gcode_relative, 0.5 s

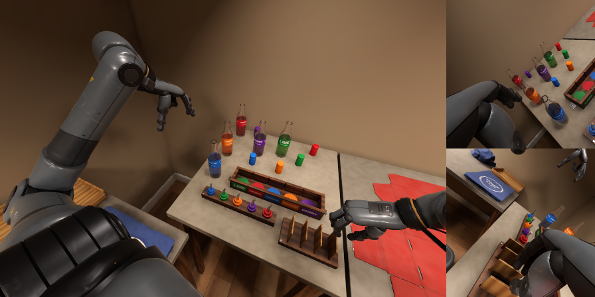R 483 -80 129, -2 6 -100, -17 98 6, 14, tips 17 31 123, 25 62 125, 6 62 124, -13 40 67. L 400 456 327, 0 0 -100, -100 0 0, 96, tips 17 13 122, 29 -106 123, 6 -107 125, -13 -40 67. Base. Head 38 40. Camera 117 52 602, 60 47 -64, 61 -79 0

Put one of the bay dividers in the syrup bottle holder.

T1 G91 G1 X-1.0 Y0.4 Z-18.8 A0.1 B0.0 C2.7 S16.1
